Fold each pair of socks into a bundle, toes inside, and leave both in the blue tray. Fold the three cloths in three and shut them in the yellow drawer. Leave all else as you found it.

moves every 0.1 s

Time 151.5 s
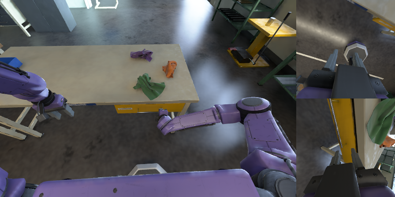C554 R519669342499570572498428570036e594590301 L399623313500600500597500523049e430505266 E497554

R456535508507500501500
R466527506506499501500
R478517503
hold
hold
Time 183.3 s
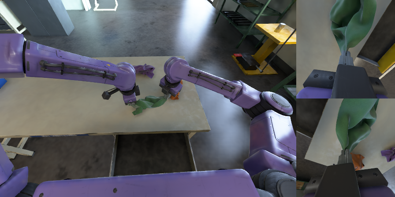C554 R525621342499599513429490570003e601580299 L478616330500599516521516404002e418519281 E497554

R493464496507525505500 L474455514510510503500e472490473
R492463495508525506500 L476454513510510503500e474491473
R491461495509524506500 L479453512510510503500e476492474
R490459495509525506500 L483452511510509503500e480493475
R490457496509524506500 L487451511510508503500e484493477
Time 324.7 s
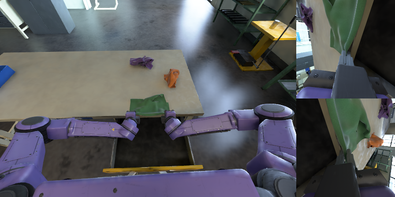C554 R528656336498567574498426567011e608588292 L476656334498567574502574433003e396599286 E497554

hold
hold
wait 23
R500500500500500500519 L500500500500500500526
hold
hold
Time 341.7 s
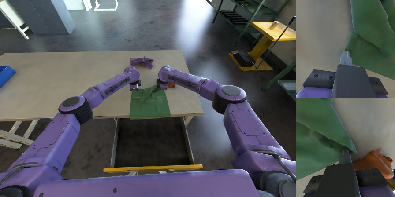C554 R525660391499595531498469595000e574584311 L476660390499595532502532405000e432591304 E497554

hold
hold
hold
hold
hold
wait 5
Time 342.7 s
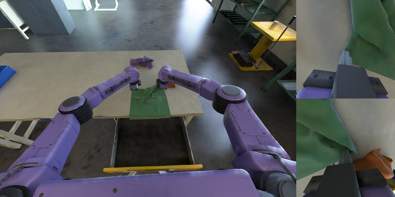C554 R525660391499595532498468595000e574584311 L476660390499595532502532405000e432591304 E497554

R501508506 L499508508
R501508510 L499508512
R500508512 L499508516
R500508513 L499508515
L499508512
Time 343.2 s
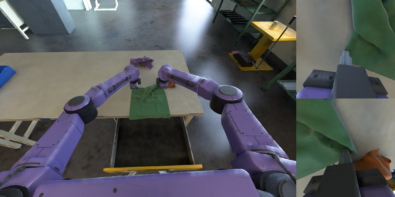C554 R525660394499595531498469595000e571584311 L476660393499595531502531405000e437590304 E497554

hold
hold
hold
hold
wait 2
R501497502500500500500e506500499 L499497500
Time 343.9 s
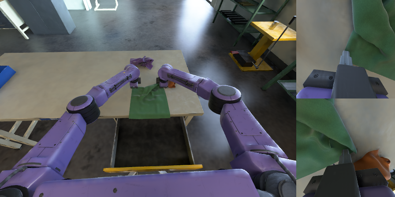C554 R525660395499595531498468595000e570584311 L476660394499595532502532405000e440590304 E497554

R501487501501500500500 L498487498501499500500
R502479498503500500500 L498479494503499500500
R502473492505500500500 L498474487505499500500
R503474480507500500500 L498475477507500500500e454494496
R504479473508500500500 L498479473508500500500e454496493
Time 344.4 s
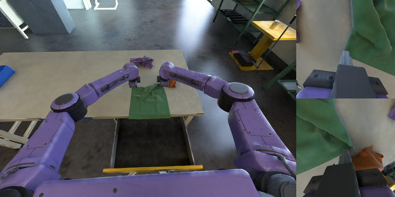C554 R526652391499593537498463593000e577580310 L475652389499593537503537407000e428587303 E497554

R503487478 L498487478
L499494487
R500498494
hold
hold
L500500499
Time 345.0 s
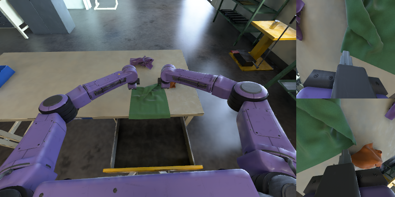C554 R526650386499592540498460592000e585577308 L475650385499592540503540408000e419587301 E497554

hold
R501500499501500500540 L500500498501500500540
R502500494504500500540 L499500493504500500540
R503500486508500500540e518501493 L498500486507500500540
R505499474513500501516e529501488 L497499474513500500520
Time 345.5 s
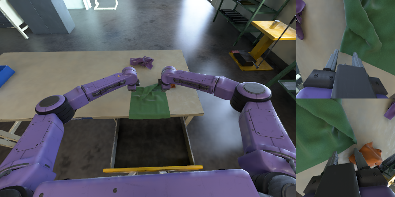C554 R527650384499590543498457590052e587577307 L475650383499590543503543410045e417587300 E497554

R506498464518500501500e538501482 L497498463518500501500
R506497456521499501500e540502479 L497497455521500501500
R506497452523499501500e536508478 L498496451523500501500
R505496451523500501500 L498496451523500500500e466512477
R505497450523500501500 L498496450523501500500e471515477
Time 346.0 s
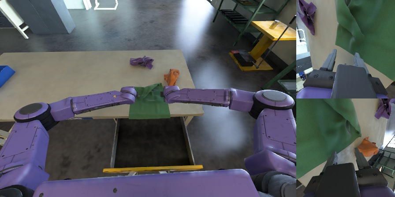C554 R529649367499574567498433574056e601578299 L473648366498574567502567426056e402588294 E497554

R504496451524500501500 L498496450523501500500e476518477
R504496450524500501500 L498495449524500501500e481521478
R504496449523500501500 L499496448523500501500
R504498448522500501500 L499498448523500500500
R503502447521500501500e503519492 L500502448521500500500e495520486
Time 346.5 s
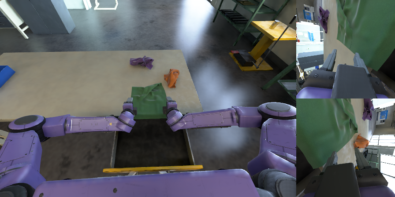C554 R531647348498551586498414551056e609585292 L472647346498551586501586449056e394596285 E497554

R503507447520500501500e489507508 L500507448520500500500e503512496
R502512446518500501500e479505516 L501512446517499501500e512507506
R502516446515500500500e474510517 L501516446514500501500e518507510
R502521454511500500500e475517513 L502521454510500501500e520509510
R501526465e477521509 L502525465507500501500e520511509
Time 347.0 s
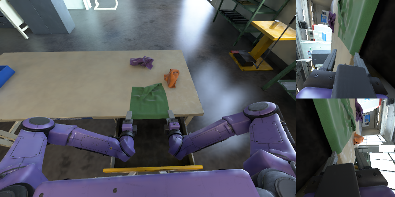C554 R532653328497533594500406533056e603590295 L473652326498533594501594467056e397600286 E497554

R500528479e478518509 L501527479e520509509
R500527490e479513509 L500527490e519505510
R500520496e484507508 L500520497e514502508
R500512499e490503505 Le509500506
Re495501502 L500505500500500500500
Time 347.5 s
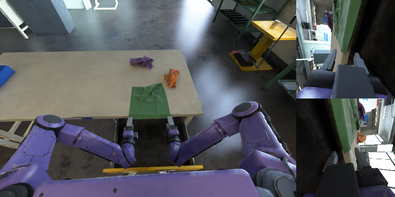C554 R532660324497531595499405531056e596594298 L473660323498531595501595469056e404602289 E497554

hold
hold
hold
R499500506 L500501506
R499500511e492492508 L499501511e505491508
R498500516e489488511 L499501516e507487511
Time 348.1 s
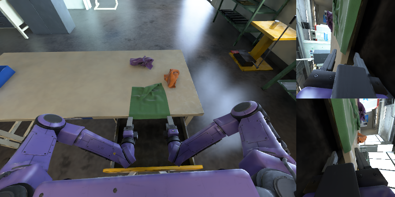C554 R531661326497531595499405531056e595594299 L473661324498531595501595469056e404601290 E497554

R498501518e487486512 L499501519e508484513
R499501519e487485512 L499501520e509484512
R500500519e488485510 L499500519e509484511
R500499513e491489508 L499500513e507488508
R500499508e494494504
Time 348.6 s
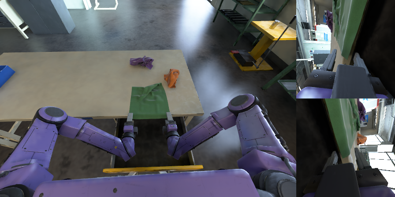C554 R531661332497531595499405531056e591588303 L473661330498531595501595469056e408595294 E497554

Re497497502 L500500503
hold
hold
hold
R500500500501500500460 L500500500500500500460
R500500500501500500460 L500500500500500500460
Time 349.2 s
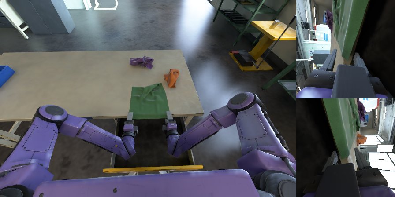C554 R531661333497531595499405531056e590587304 L473661332498531595501595469056e408594295 E497554

R500500500500500500460 L500500500500500500460
hold
hold
R500500499500500500467
L500500500500500500460
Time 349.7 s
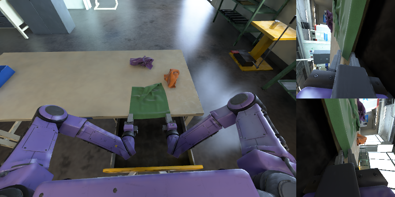C554 R531661333497531595499405531015e590587304 L473661332498531595501595469016e408594295 E497554

L500500500500500500484
hold
hold
hold
hold
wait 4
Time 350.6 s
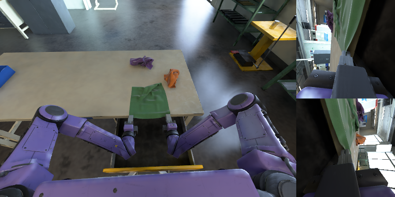C554 R531660334497529596499404529002e590587304 L473661332498530595501595470002e408594295 E497554

R500497499495500500500e497487504 L500495499496500500500e500489504
R500490498492500499500e496473508 L499488499493500500500e500476508
R500479498486501499500e500456508 L500476498488500499500e501456513
R500468499483501499500 L499467498485499500500e498443513
R501461500480501499500 L499460499482499500500e492439507
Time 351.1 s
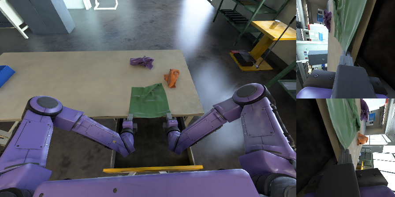C554 R531654333498542591499409542002e590577305 L473654331498541591501591459002e408584298 E497554

R501459501478500499500 L500459500479499500500
R501458502477500499500 L500458502478500499500
R500458503477500500500 L501458503477500499500
R499457504477500500500 L501457504477500499500
R499457504477500500500e522450469 L502456504477500499500e481455482
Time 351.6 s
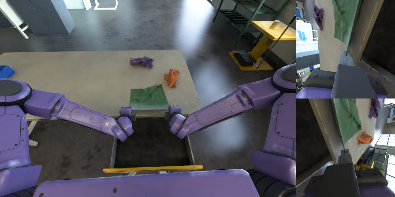C554 R532638334499567574498426567002e598552300 L472638332497566575502575434002e402562296 E497554

R500456504478500500500e521457468 L502456503477500499500e482461481
R500456503478500500500e518464469 L502456503478500499500e485466481
R500455504478500500500e514469472 L502455503478500499500e489469483
R500455504478500500500e510474475 L503455503478500499500e493473485
R500455504478500500500e506479480 L503455503478500499500
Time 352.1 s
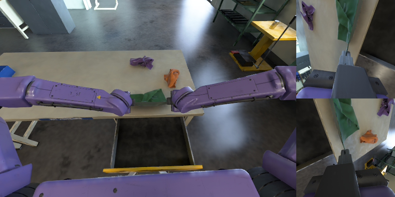C554 R532624335500584555498445584002e604538288 L473623334498583556502556417002e397548289 E497554

R500455502479500500500e505482483 L502455502478500499500
R500455501479500500500e501485488 L502455501478500499500
R500454499479500500500e497486491 L501454499479500499500
R500453497480500500500e495486493 L501452496480500499500
R500451495480500499500e492485495 L501450495481500499500
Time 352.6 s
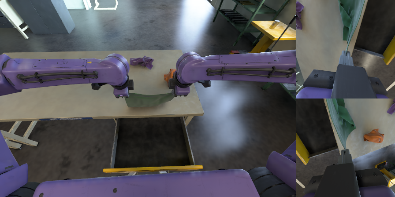C554 R532604335499596528498472596002e605532283 L473604334499596529503529404002e397541286 E497554

R501450493481500499500 L502450493481500499500
R501451492482500499500 L502451491481500499500
R502455490483500499500 L503454489482501499500
R502460487484500499500 L502459485484500499500
R502468479487500499500 L502468478487500500500e506486494
